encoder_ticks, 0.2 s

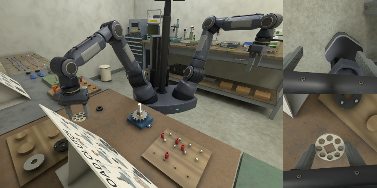R joints 18 15 -20 81 -11 73 -30, 390 -510 94, 0 0 -100, -9 -100 0, 60. L joints 2 -14 -15 93 -23 94 9, 272 419 221, 0 0 -100, 48 -88 0, 110. Torso joints 421. Base. Camera 893 -303 464, -86 13 -49, 15 99 -1
2252,2221,1817,2966,1918,2879,1709,60,2072,1889,1875,3100,1786,3120,2145,110,421,0,0,2048

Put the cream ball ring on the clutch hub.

2180,2159,1845,3059,1872,2874,1758,54,2072,1889,1875,3100,1787,3120,2144,110,421,0,0,2048
